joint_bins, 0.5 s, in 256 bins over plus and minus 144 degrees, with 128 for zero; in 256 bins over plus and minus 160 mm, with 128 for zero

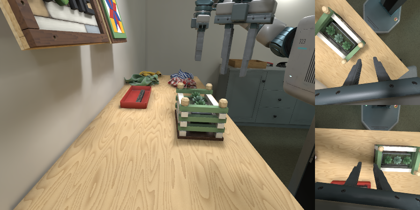R joints 130 39 -110 119 -61 82 79, 486 -175 1049, 1 0 -100, 13 99 0, 40. L joints 113 40 -87 124 115 -94 -41, 448 155 1048, 0 0 -100, -80 60 0, 40. Torso joints 609. Base. Camera 644 652 1127, 2 -94 -35, -100 -3 3

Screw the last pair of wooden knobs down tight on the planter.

127 132 130 132 127 130 113 80 129 130 126 128 127 129 140 79 128 128 128 128
